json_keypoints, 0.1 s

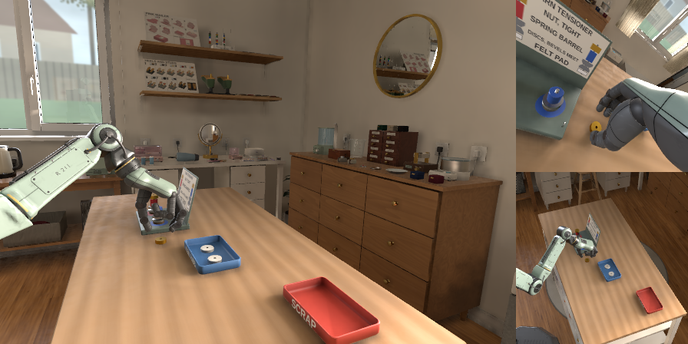R 438 462 50, 0 0 -100, 97 24 0, 43, tips 19 25 148, 31 87 150, 8 87 150, -13 48 79. Base. Camera 698 -331 345, 0 98 -18, 100 0 2
{"arm": {"points": [437.1, 462.1, 170.0, 406.8, 455.0, 49.9, 468.3, 469.9, 50.1], "thumb": [19.4, 24.8, 148.4], "index": [31.3, 87.0, 150.0], "middle": [7.9, 87.3, 150.3], "ring": [-13.5, 48.3, 79.2]}, "base": [0.0, 0.0, 0.000]}

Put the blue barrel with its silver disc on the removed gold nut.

{"arm": {"points": [427.8, 485.5, 187.7, 397.1, 480.0, 67.6, 459.2, 491.4, 67.8], "thumb": [19.4, 25.0, 148.4], "index": [31.3, 87.1, 150.0], "middle": [7.8, 87.4, 150.3], "ring": [-13.5, 48.1, 78.7]}}
